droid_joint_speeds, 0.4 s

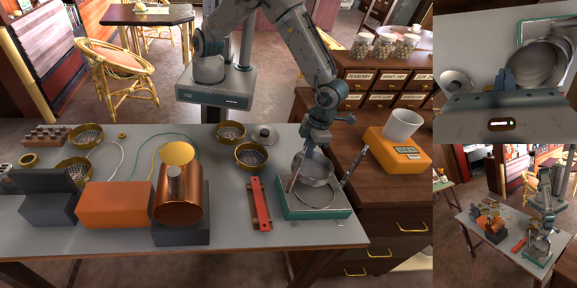R joints -39 44 14 89 -12 48 132, 442 426 108, 0 0 -100, 97 25 0, 3. Torso joints 560. Base. Camera 1046 225 659, -71 -12 -69, -20 98 3

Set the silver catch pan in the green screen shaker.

[0.05, 0.14, 0.01, -0.27, -0.01, 0.13, -0.08, 1.00, -0.001, 0.000, 0.000, 0.000]
